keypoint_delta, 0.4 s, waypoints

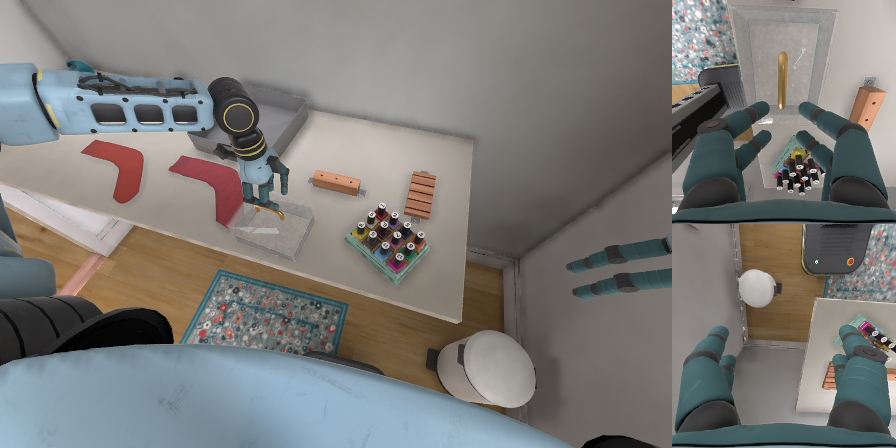R 391 344 108, 0 100 0, -97 0 23, 112, tips 19 -66 131, 19 66 131, -19 66 131, -19 -66 131. L -154 467 367, 6 100 -2, 33 0 94, 29, tips 19 23 131, 19 -23 131, -19 -22 131, -19 22 131. Base. Camera 637, -2 85 53, 100 2 0

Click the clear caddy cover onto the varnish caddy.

R500500500t500500500i500500500m500500500r500500500 L480527506491500506485499498t500500500i500500500m500500500r500500500 B500500500
